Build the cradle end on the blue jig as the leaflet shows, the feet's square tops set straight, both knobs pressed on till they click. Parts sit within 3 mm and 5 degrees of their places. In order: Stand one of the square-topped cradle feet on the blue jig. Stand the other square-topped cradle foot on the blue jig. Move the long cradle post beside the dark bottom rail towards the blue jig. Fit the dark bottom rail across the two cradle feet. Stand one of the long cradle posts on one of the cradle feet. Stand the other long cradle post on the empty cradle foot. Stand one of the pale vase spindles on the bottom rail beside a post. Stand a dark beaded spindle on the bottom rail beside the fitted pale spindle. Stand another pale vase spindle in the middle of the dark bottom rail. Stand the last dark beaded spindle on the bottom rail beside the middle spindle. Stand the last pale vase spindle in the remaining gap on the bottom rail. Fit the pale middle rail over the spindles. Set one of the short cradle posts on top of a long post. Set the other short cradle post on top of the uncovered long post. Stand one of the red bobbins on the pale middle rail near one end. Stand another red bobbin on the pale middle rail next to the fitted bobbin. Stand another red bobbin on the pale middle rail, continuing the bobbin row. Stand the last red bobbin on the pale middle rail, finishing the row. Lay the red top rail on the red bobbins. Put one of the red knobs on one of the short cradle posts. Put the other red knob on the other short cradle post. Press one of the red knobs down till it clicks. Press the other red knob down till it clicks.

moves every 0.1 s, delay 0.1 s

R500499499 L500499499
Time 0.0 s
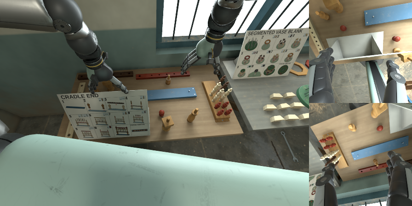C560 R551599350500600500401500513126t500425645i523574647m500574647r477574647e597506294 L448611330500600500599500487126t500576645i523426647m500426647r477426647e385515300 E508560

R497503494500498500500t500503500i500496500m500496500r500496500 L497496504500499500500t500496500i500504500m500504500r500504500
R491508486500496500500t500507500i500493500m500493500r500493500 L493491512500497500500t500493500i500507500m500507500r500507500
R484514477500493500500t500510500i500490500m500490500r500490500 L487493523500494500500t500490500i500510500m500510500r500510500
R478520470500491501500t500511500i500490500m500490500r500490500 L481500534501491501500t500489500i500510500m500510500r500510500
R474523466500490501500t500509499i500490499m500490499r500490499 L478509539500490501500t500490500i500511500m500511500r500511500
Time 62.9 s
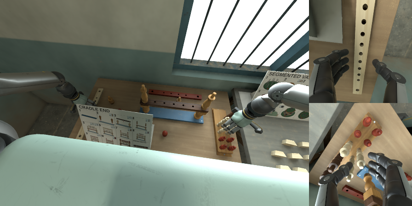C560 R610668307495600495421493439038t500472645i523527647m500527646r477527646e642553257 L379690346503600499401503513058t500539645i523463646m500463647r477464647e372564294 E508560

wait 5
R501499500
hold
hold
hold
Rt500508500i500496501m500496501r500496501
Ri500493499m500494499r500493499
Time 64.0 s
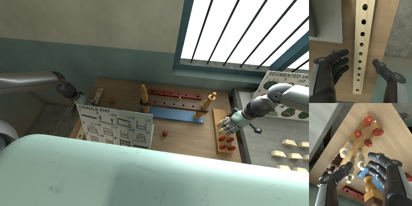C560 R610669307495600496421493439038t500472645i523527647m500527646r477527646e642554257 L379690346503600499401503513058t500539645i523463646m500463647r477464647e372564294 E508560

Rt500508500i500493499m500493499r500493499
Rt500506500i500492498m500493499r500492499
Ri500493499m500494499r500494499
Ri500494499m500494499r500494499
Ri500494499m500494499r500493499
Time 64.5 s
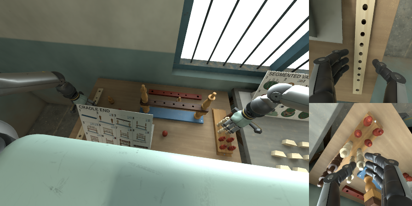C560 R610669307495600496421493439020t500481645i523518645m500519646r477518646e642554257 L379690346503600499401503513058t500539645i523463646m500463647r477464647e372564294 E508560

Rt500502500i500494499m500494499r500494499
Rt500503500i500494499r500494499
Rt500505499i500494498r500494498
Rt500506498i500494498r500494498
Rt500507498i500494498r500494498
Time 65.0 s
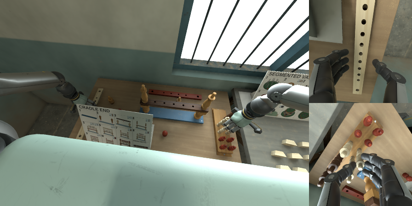C560 R610669307495600496421493439018t500481645i523509644m500517646r477509644e642554257 L379690346503600499401503513058t500539645i523463646m500463647r477464647e372564294 E508560

R500498499i500494499r500494499
R500488499
R498476500
R490467503500499500500
R479463506500497500500e497485508
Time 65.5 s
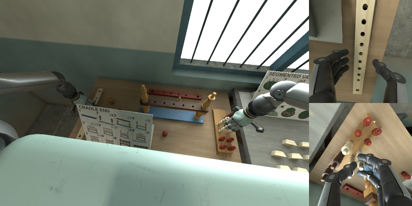C560 R610664307495600496421493439018t500483645i523502642m500518646r477502642e642552255 L379690345503600499401503513058t500539645i523463646m500463647r477464647e372564294 E508560

R470464510499496500500
R464466512499495500500
R461468513499495500500
R462468512500495500500
R463468512500495501500
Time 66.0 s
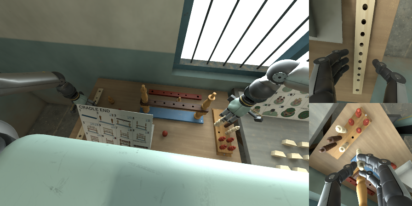C560 R594645313495600495426493433018t500483645i523502642m500518646r477502642e639545264 L380690346503600499401503513058t500539645i523463646m500463647r477464647e372564294 E508560

R462467512499494501500e480476531
R462467513499494501500e476469532
R461469513500495500500e473467530
R459476514500495500500e469471531
R457482515499494500500e466480533
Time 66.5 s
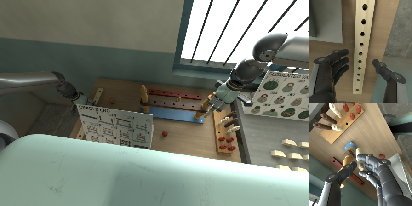C560 R573628321495600494433493426018t500483645i523502642m500518646r477502642e628532279 L380690346503600499401503513058t500539645i523463646m500463647r477464647e372564294 E508560

R455490516499493501500e464490534
R453495516500493501500e461495534
R452498516500494501500e460497532
R452498516500494501500 L501499499
R452498516500493501500
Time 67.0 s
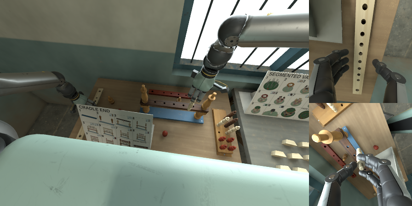C560 R548623330496600492442491419018t500483645i523502642m500518646r477502642e608525297 L380690345503600499401503513058t500539645i523463646m500463647r477464647e373564294 E508560

R453498516500493500500
R453498516500493500500
R453497516500494501500
R452497516500494501500e451499514
R454498516501493501500
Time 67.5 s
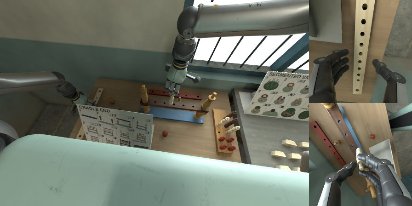C560 R522622339497600491453490413018t500483645i523502642m500518646r477502642e584525309 L380690345503600499401503513058t500539645i523463646m500463647r477464647e373564294 E508560

R460500513501494500500
R468504510500496500500
R481510506500497500500
R492514502
R499510500
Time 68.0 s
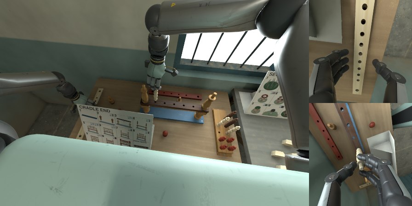C560 R502624346498599490461490408018t500483645i523502642m500518646r477502642e563527313 L380690345503600499401504513058t500539645i523463646m500463647r477464647e373564294 E508560

hold
hold
hold
R502502497502500501500
R504505496503500501500
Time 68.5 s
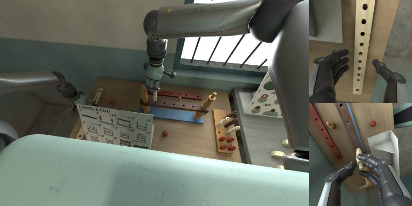C560 R501627346498600491461490408018t500483645i523502642m500518646r477502642e561529313 L380690345503600499401503513058t500539645i523463646m500463647r477464647e373564294 E508560

R504507497502500501500
R502509498
R501512498
R500512499
R501507499
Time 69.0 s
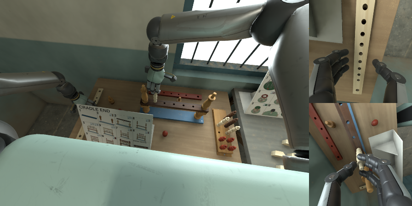C560 R502632346497600493462492408018t500483645i523502642m500518646r477502642e564532314 L380690345503600499401503513058t500539645i523463646m500463647r477464647e373564294 E508560

hold
hold
hold
hold
hold
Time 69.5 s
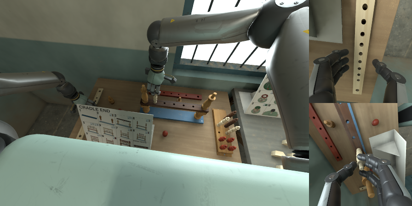C560 R502634346497600493462492408017t500483645i523502642m500518646r477502642e564533314 L380690345503600499401503513058t500539645i523463646m500463647r477464647e373564294 E508560

Rt500499500m500497499
R500498499t500499500m500499500
Ri500501500m500501500r500501500
hold
Rt500499500i500502500m500502500r500502500
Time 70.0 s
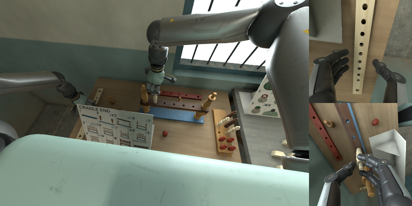C560 R502633346497600493462492408020t500481645i523502642m500519647r477502642e563533314 L380690345503600499401503513058t500539645i523463646m500463647r477464647e373564294 E508560

Ri500502500r500502500
Rt500495500i500506501m500505500r500506501
R501497498t500492500i500516503m500508500r500516503
R502488498t500490500i500521504m500511500r500521504
R505478498500501500500i500519503r500519503
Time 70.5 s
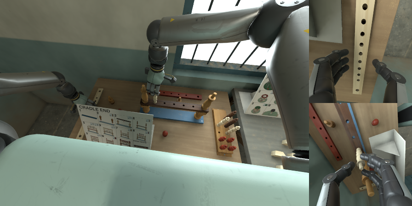C560 R502633346497600493462492408031t500477645i523512644m500525647r477512644e563533314 L380690345503600499401503513058t500539645i523463646m500463647r477464647e373564294 E508560

R518475495500506500500m500504500
R534479491500512500500i500506501
R546487489500516500500m500498500r500503500e545491490
R552494486500518500500i500502500m500497500
R552498484500518500500i500501500m500497500
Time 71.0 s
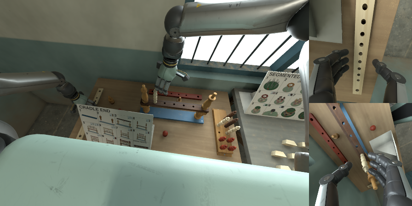C560 R517623342495600494445493417042t500471645i523527647m500531647r477527646e578526311 L380690345503600499401503513058t500539645i523463646m500463647r477464647e373564294 E508560

R551498482499518500500
R551498481499519500500
R550498481500519499500e545501475
R551498480500519499500e542500472
R551498480499518500500e540501469
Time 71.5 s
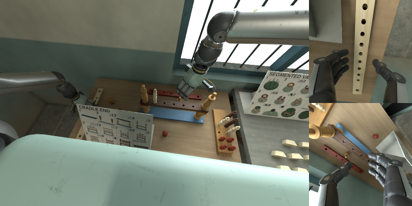C560 R544622333494600496420493441040t500470645i523528647m500528647r477528646e606527299 L380690345503600499401503513058t500539645i523463646m500463647r477464647e373564294 E508560

R551499481499518500500e535495467
R551500482500518499500e533496465
R551503484500518499500e532504465
R551508486500518500500e530511465
R552511489500518500500
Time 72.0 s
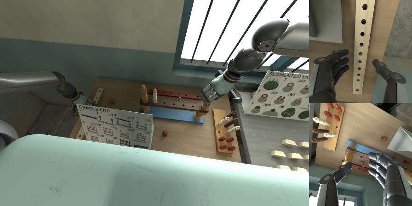C560 R571623325493600498404493471040t500470645i523528647m500528647r477528646e626527280 L380690346503600499401503513058t500539645i523463646m500463647r477464647e373564294 E508560

R552513492500518500500
R549518495499517500500
R547523498500517499500
R545527501500516499500
R544528505500515499500
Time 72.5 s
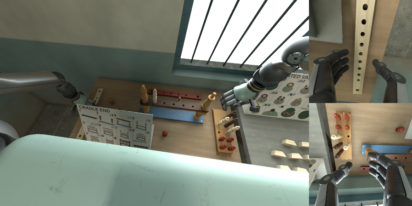C560 R598633322493600500400493504040t500470645i523528647m500528647r477528646e638536263 L379690346503600499401503513058t500539645i523463646m500463647r477464647e372564294 E508560

R543529507500515499500
R542529510500516500500
R539528512500515500500
R535527513501513499500
R524524510501509499500
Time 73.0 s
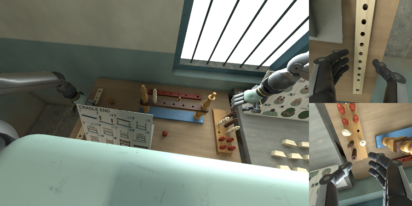C560 R620649328493600501406493532040t500470645i523528647m500528647r477528646e640544261 L379690346503600499401503513058t500539645i523463646m500463647r477464647e372564294 E508560

R512520505501505500500
R504511501
R501503499
hold
hold
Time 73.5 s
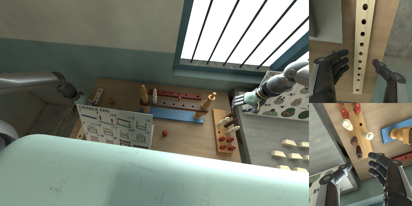C560 R626657330493600502408493538040t500470645i523528647m500528647r477528646e639548264 L379690345503600499401503513058t500539645i523463646m500463647r477464647e372564294 E508560

R500507499t500501499i500499500m500499500r500499500
R500515498500500499500
R500520498t500501500
R500521499
R500519498
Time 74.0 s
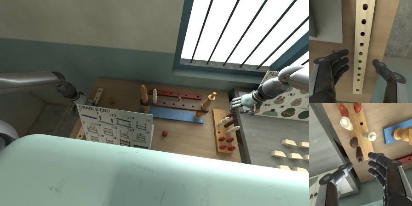C560 R626663330494600502408494538038t500471645i523527647m500528647r477527646e639550265 L379690346503600499401503513058t500539645i523463646m500463647r477464647e372564294 E508560

R500515498
R500508499
hold
hold
Rt500509500i500495501m500495501r500496501
Ri500493499m500493499r500494500
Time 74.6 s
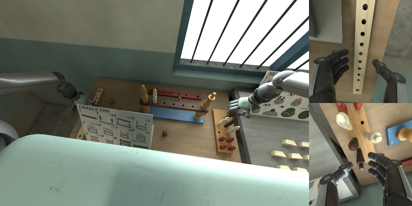C560 R626669329494600502408494538038t500472645i523527647m500527647r477527646e638553267 L379690346503600499401503513058t500539645i523463646m500463647r477464647e372564294 E508560

Rt500509500i500493499m500493499r500493499
Ri500492498m500492498r500492498
Rt500503500i500493499m500493499r500493499
Ri500494499m500494499r500494499
Rt500502499i500494499m500494499r500494499
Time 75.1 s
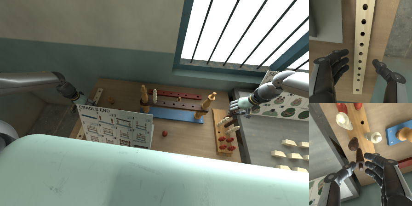C560 R626669330494600502408494538020t500481645i523516645m500518646r477517645e638553267 L379690346503600499401503513058t500539645i523463646m500463647r477464647e372564294 E508560

Rt500504499i500494499m500493499r500494499
Rt500505499i500494499r500494499
Rt500507498i500494499r500494499
Rt500508497i500494498r500494498
Rt500508497i500494498m500494498r500494498
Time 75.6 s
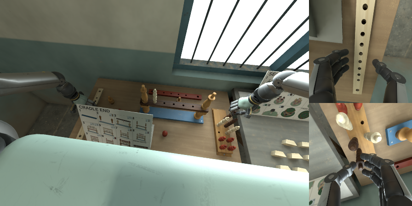C560 R626669330494600502408494538018t500481645i523508644m500517646r477509644e638553267 L379690346503600499401503513058t500539645i523463646m500463647r477464647e372564294 E508560

R500497499
R500486499
R498474501
R488466508500496500500
R478462516500491500500
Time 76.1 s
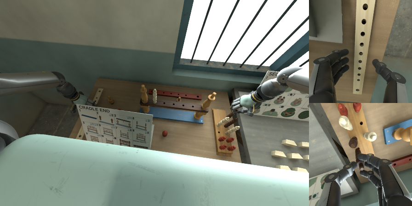C560 R625662330494600503408494538017t500483645i523503642m500518647r477504642e638551265 L379690346503600499401503513058t500539645i523463646m500463647r477464647e372564294 E508560

R469464522500487500500
R463467524499486501500
R460468523499485501500
R460468522500485500500
R460469519500486500500e480482526
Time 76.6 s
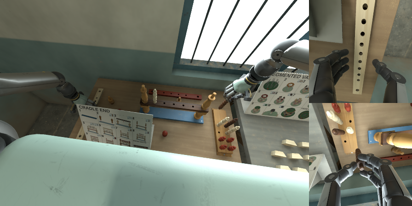C560 R606643342493600500401493513017t500483645i523503642m500518647r477504642e633544275 L380690345503600499401503513058t500539645i523463646m500463647r477464647e372564294 E508560

R459469517500486501500
R457469515500485501500
R455472514500484501500
R452482512500484501500
R448490510500483501500e469493528
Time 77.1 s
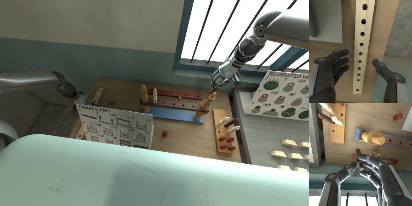C560 R583627352492600499401492485017t500483645i523503642m500518647r477504642e622534288 L380690345503600499401503513058t500539645i523463646m500463647r477464647e372564294 E508560

R447494506500483501500e468493526
R446494503500483501500e467494524
R446495499500482501500e467496522
R446495496500482501500e467496520
R447495492500483501500e467496518
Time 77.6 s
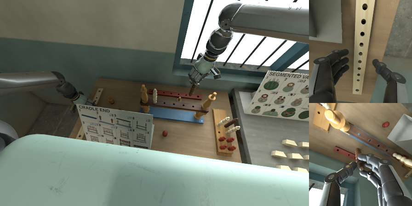C560 R554624354492600495412491454017t500483645i523503642m500518647r477504642e605531300 L380690345503600499401503513058t500539645i523463646m500463647r477464647e372564294 E508560

R447494489500483501500e465496517
R447494486500482501500e465496515
R449495484500482501500e465497513
R455497484499485501500e467499511
R463501485499487501500e471501509
